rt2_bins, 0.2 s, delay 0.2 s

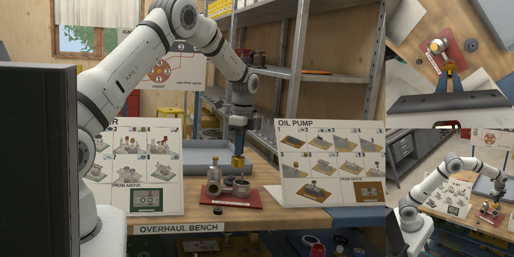R 463 -486 163, -1 1 -100, 80 -60 -1, 12. Base. Camera -598 -145 476, 96 -17 -22, -16 -99 5

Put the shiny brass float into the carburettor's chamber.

0 127 127 127 128 128 128 234 128 128 128
